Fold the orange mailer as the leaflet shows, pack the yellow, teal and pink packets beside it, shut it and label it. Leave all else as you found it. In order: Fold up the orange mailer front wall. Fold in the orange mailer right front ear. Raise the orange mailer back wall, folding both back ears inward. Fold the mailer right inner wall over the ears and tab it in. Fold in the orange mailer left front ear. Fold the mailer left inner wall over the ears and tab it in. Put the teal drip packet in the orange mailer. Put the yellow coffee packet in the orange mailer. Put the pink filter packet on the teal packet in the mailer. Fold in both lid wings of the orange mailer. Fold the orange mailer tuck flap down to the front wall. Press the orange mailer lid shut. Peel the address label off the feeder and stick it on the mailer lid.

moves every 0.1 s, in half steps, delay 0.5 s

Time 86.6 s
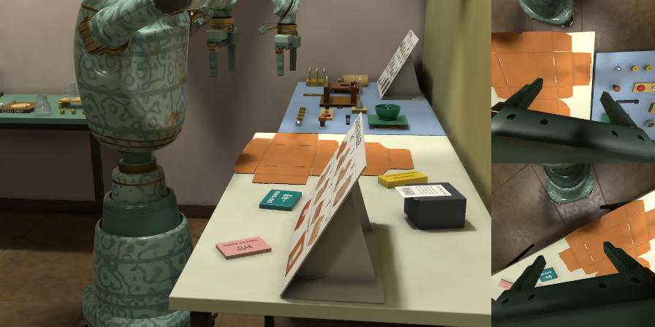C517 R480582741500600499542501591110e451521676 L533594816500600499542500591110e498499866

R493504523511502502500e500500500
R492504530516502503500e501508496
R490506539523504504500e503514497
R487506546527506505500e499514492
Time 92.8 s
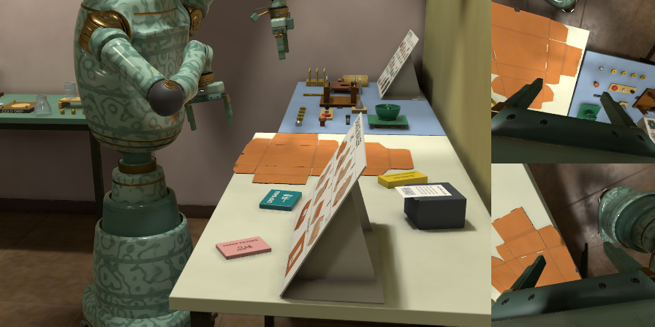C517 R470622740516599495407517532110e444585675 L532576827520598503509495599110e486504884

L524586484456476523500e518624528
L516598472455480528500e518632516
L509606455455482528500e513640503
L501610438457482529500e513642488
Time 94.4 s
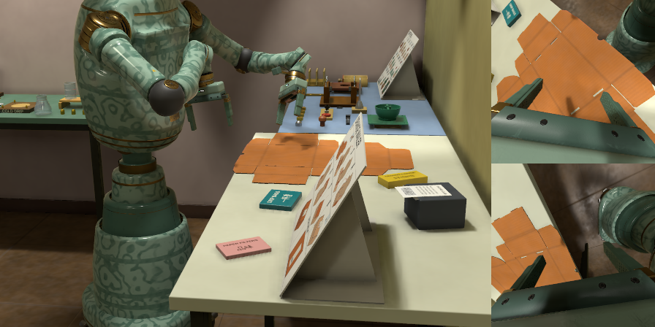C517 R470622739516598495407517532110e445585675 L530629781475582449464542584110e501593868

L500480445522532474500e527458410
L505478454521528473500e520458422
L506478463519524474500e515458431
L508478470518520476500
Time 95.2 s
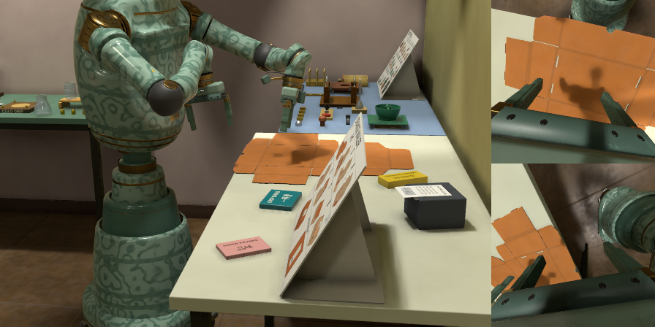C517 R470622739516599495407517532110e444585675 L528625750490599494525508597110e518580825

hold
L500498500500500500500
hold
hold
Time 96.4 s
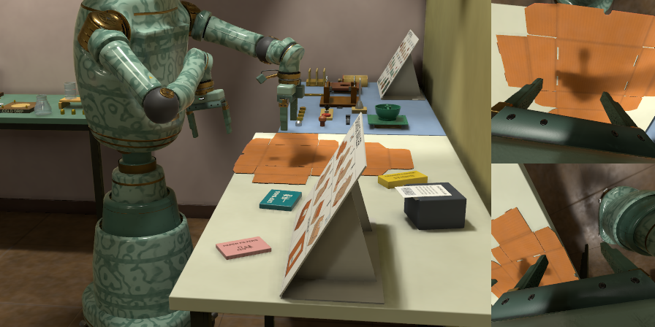C517 R470631739517598494407518532100e438594677 L530622746501600502532498595110e518575816

hold
hold
hold
R499498502
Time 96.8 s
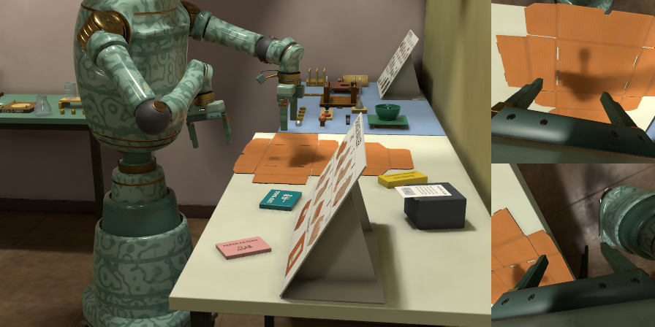C517 R470636739517598494407518532100e435598678 L529622746501600502532498595110e518575816

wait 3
B501501501
B505503505
B510506510
B515510515
B518513519
B521514522
B522514523
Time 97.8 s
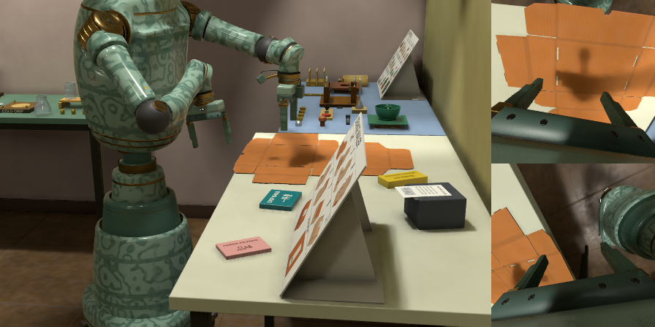C517 R470636740517598494407518532100e436598678 L530622747501600502532498595110e519575817

B522514523
B521514521
B518512519
B514510515
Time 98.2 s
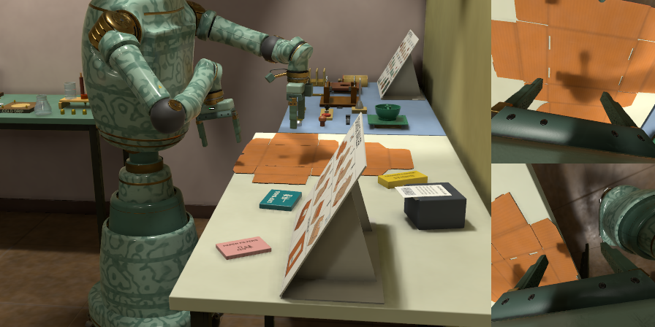C517 R482636745517598495405518526100e451598682 L541622756500600502526498596110e526575825

B510507510
hold
hold
hold
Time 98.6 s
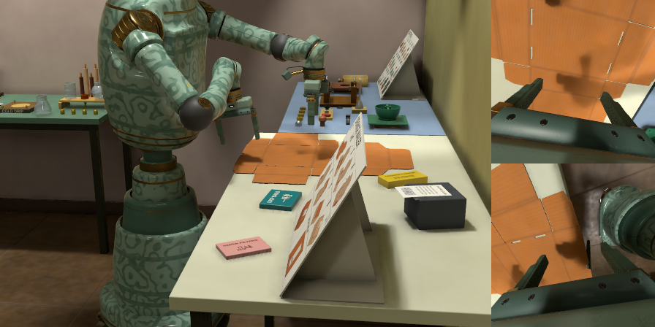C517 R496636752517598496404517520100e468598687 L554622766500600502520498598110e534575834

hold
R502500501
hold
hold
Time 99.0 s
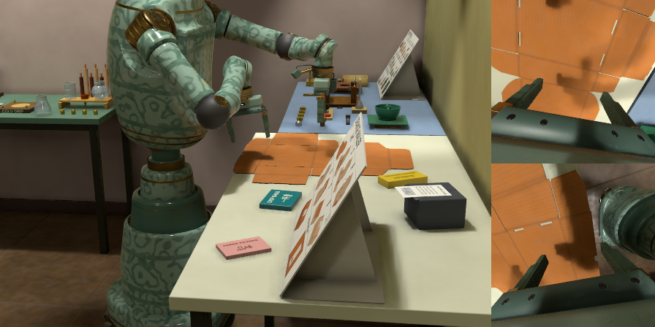C517 R500636754517598496403517518100e473598688 L558622770500600502518498598110e536575837

R498492490502524501500 L465530510
R499486483506546502500 L434562522
R498482480506554502500 L420574526
R498482480505556504500 L427564527
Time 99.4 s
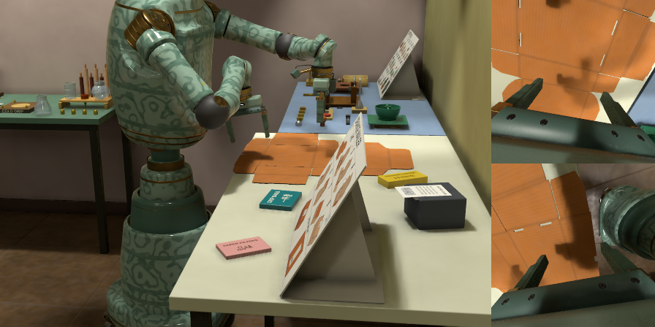C517 R499636754517598496403518518100e473598688 L557622769500600502518498598110e536575837

R497484479505556504500e507474482 L466520534500504500500
R497484479506556505500e503478481 L509474542497508500500
R497482482507554504500e503474481 L529450543497510500500
R498484480506554502500e503472481 L532448543499510502500
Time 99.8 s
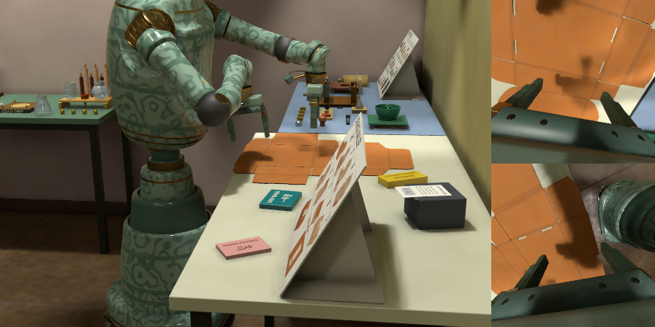C517 R499633751515599495412516544100e475594685 L546633773500600502518498598110e533582843

R498484480505554504500e501472480 L532448543499510502500
R498484480505554504500e500472479 L527454542499508502500
R497482482505556504500e497474479 L518470526
R497482482505556504500 L506490508
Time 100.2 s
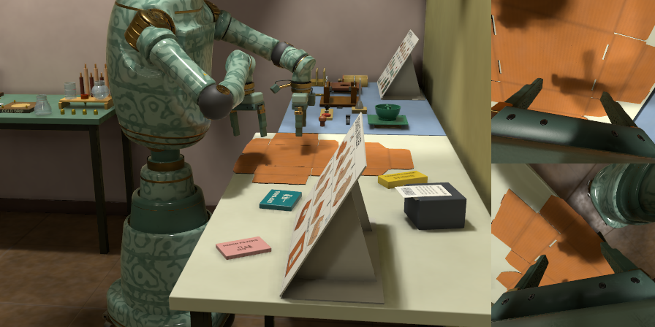C517 R499630747510599494433511574100e476588681 L544632780501600501522499598110e533581852

R498484480506554502500 L502498501
R498484480506554502500
R498482480507554504500
R499484483505548504500
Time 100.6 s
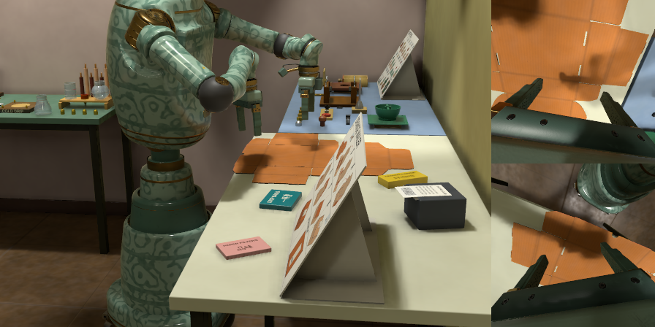C517 R498627742505600495474506596100e476582677 L550622789500600500528500596110e534575859

R500498497500508500500e498502499
R500510513497466497500e507522516
R500516521494448498500e512526523
R500516521494444498500e512524523
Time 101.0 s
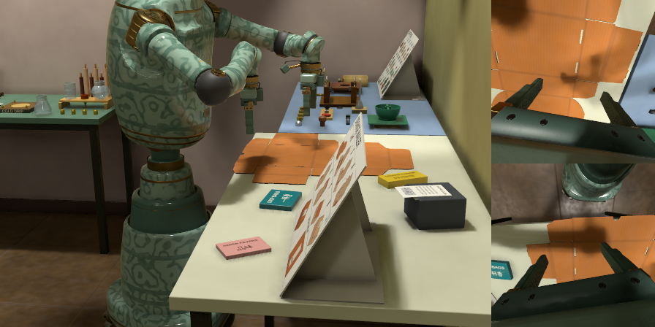C517 R498623738501600499515501599100e474576672 L550622789500600500528500596110e534575860

R499516520495444496500e507526522
R500514518495444496500e506526521
R502514520494444495500e505526522
R502516520494444495500e505526522
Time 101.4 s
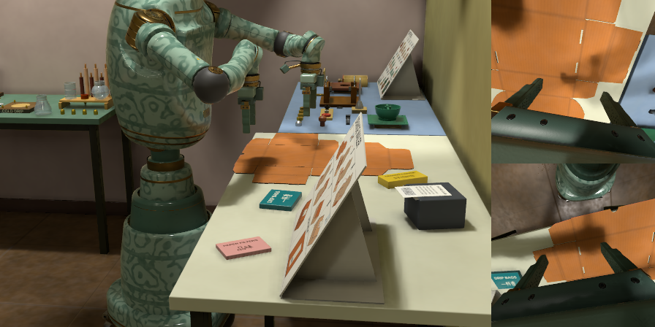C517 R498624739502600498507502600100e475579674 L550622789500600500528500596110e534575860

R500516521494446498500e500528521
R500516521494446498500
R500514521495446496500
R500516521495446496500
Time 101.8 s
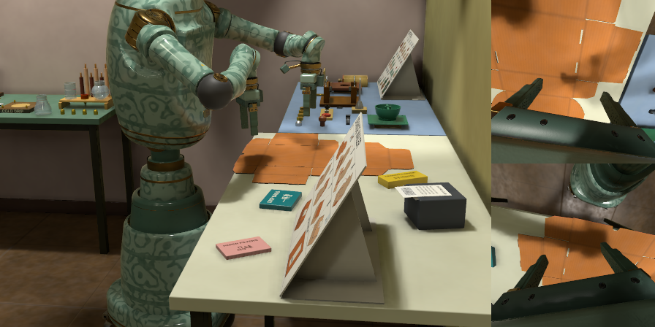C517 R499628744506600495461507592100e476584678 L550622789500600500528500596110e535575859

R502516520494444495500e490532521
R502516520494444495500e487534521
R500514521495446496500e487530518
R499514520494450498500e489526516
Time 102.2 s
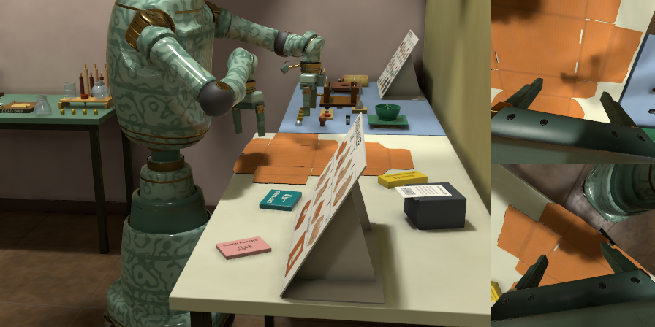C517 R499631748510599494431511572100e476590683 L550622789500600500528500596110e534575860

R500508513497468497500
hold
hold
hold
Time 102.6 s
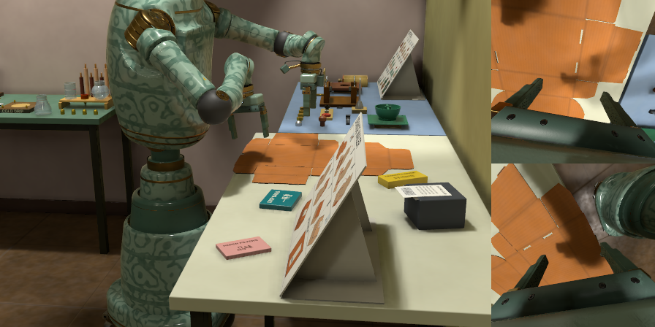C517 R499634752515599496408516537100e474597687 L550622789500600500528500596110e535575859

hold
R486514504 L486538480500496500500
R475526508 L474576459501492498500e484554460
R480518504 L469590453503490500500e478564452
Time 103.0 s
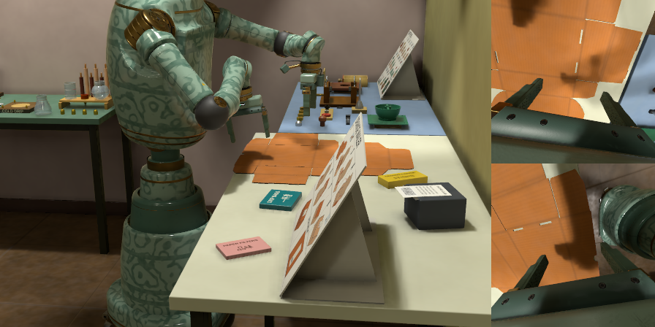C517 R499636754517598497403518518100e473599689 L550622789500600500528500596110e535575860

L469588453503490500500
L471586457501492498500
L476578464500492497500
L486558480
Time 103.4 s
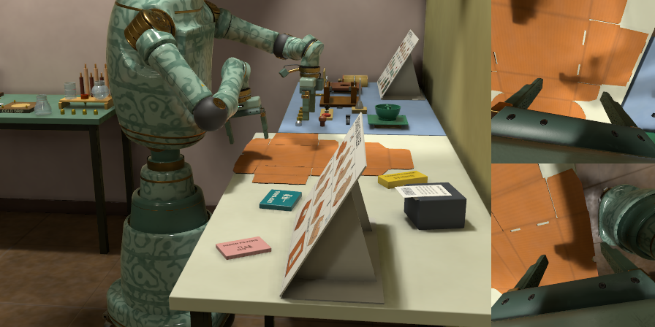C517 R497639755517598497403517518100e471601689 L548630785500600501526499597110e533581855

L492540493
L483522501500500500500
L471520507
L474522506
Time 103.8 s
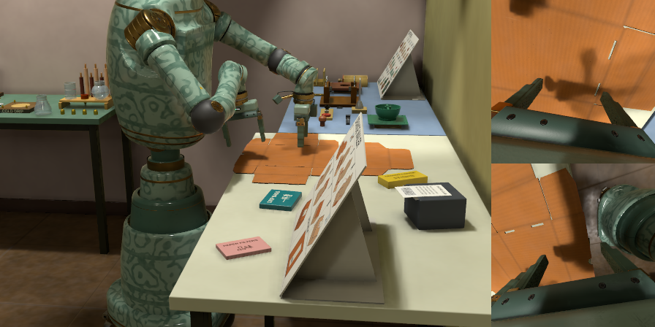C517 R496639755517598497403518518100e470602689 L542648776500600502519498598110e528591846

R500500500 L484524507
hold
hold
hold
